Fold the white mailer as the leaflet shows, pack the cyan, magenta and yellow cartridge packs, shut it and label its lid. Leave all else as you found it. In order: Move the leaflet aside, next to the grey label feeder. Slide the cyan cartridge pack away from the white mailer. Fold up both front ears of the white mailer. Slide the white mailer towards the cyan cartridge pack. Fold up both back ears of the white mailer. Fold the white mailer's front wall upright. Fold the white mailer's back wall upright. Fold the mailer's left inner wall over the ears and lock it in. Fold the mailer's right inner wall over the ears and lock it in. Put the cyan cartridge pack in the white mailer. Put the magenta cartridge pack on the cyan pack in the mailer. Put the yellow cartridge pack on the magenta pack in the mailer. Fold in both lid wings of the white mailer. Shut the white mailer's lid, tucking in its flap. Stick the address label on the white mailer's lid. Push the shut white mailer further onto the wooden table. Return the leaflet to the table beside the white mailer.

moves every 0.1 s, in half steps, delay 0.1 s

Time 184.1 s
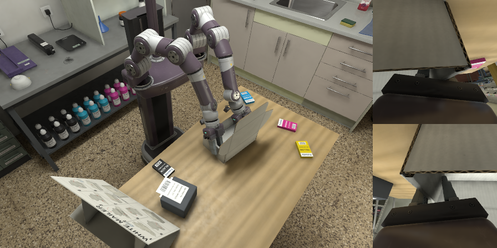C548 R532741418520584449576520562036e489634467 L577746454545585472576479561025e533642508

hold
R492510488497502506494
hold
R494510491497502506494
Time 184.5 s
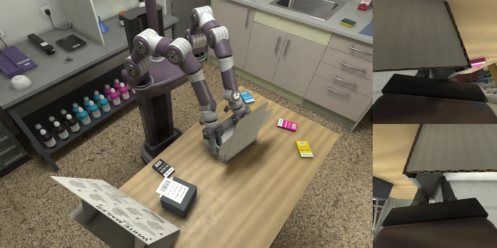C548 R532741418520584450576519562031e489634466 L577746454545585472576479561025e533642508

hold
R494508491497502506494
R494506491
R496504491
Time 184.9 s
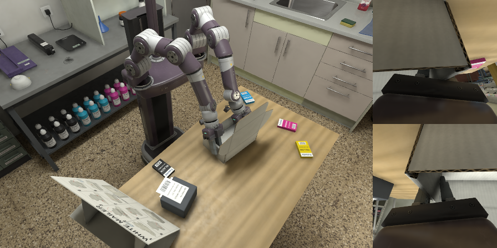C548 R531741418520584449576519562027e489634466 L577746454545585472576479561025e533642508

R496504491497502506494
R495504493497502506494
R497504493497502506494
hold
